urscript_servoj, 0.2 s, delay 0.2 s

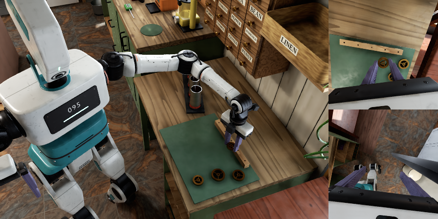R joints -2 123 34 117 -45 99 -125, 300 -310 396, -1 0 -100, -22 -97 0, 128. L joints 74 61 -77 71 -98 87 -87, 511 474 96, 0 1 -100, 99 -11 0, 39. Torso joints 313. Base. Camera 852 -265 1128, -49 48 -72, 71 70 -2
servoj([-0.0272, 2.1485, 0.5991, 2.0423, -0.7920, 1.7278, -2.1898]) # right
rq_move(0) # right
servoj([1.2868, 1.0616, -1.3359, 1.2429, -1.7053, 1.5155, -1.5150]) # left
rq_move(177) # left
set_torso([0.313])
set_base([0.000, 0.000, 0.0000])

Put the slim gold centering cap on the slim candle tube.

servoj([1.2454, 1.3270, -1.3054, 1.4567, -1.6436, 1.5144, -1.5402]) # left
rq_move(189) # left
